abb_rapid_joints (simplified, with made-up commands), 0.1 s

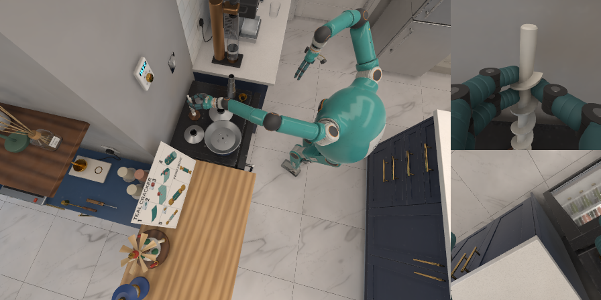R joints 150 47 -79 95 130 -98 -6, 372 5 1153, 0 0 -100, 0 100 0, 126, tips 0 -75 146, 12 74 147, -12 74 147. L joints -50 147 41 57 -154 30 29, 764 586 1068, 84 51 -17, 52 -85 0, 7, tips 0 12 145, 12 -12 147, -12 -12 147. Torso joints 404. Base. Camera 114 916 2135, 24 -22 -95, -72 -69 -3
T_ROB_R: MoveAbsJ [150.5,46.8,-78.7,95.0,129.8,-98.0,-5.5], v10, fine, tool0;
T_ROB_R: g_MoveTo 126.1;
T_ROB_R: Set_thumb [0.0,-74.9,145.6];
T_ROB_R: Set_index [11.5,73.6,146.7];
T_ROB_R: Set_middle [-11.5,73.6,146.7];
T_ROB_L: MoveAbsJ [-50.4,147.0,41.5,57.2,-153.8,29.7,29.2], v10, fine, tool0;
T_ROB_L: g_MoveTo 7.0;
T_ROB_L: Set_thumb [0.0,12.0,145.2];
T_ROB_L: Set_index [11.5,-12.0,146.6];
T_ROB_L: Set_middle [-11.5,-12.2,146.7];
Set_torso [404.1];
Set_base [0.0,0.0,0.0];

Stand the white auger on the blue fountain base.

T_ROB_L: MoveAbsJ [-47.1,146.4,40.0,57.7,-150.2,29.0,25.3], v150, fine, tool0;
T_ROB_L: g_MoveTo 0.0;
T_ROB_L: Set_thumb [0.0,3.7,141.5];
T_ROB_L: Set_index [11.5,-4.0,144.0];
T_ROB_L: Set_middle [-11.5,-4.2,144.0];
